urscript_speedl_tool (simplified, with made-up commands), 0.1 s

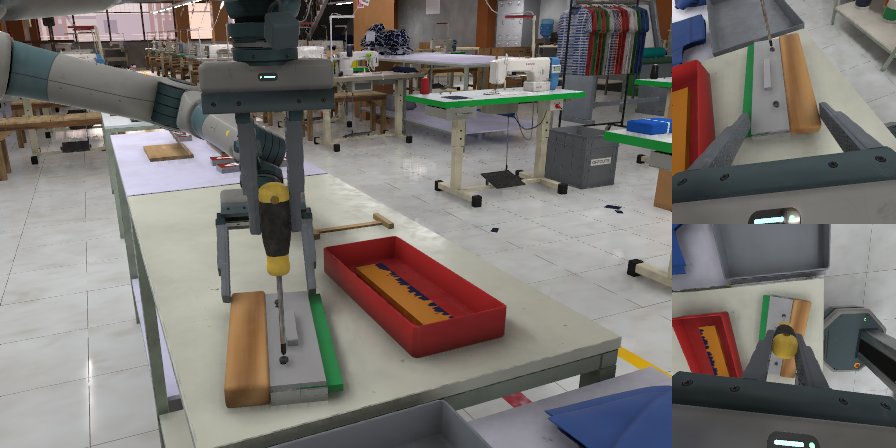R -69 193 605, 0 100 0, -99 0 -15, 31. L -104 352 780, 11 64 -76, -99 0 -14, 111. Base. Camera 389, -1 31 95, 100 2 0

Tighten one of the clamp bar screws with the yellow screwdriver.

right: speedl(in_tool([0.004, 0.001, -0.001, 0.00, 0.02, -2.11]), a=5)
right: rq_move(255)
left: speedl(in_tool([0.000, 0.000, 0.000, 0.00, 0.00, 0.00]), a=5)
left: rq_move(42)
set_base([0.000, 0.000, 0.00])
